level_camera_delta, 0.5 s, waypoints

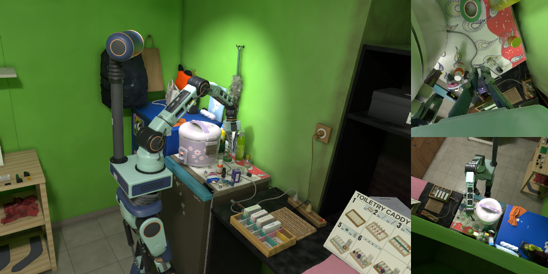R 228 776 1723, 12 98 -18, 97 -7 24, 10. Base. Camera 920, 3 38 93, 100 -8 0

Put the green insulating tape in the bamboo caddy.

R492509619518515509490 B500500500
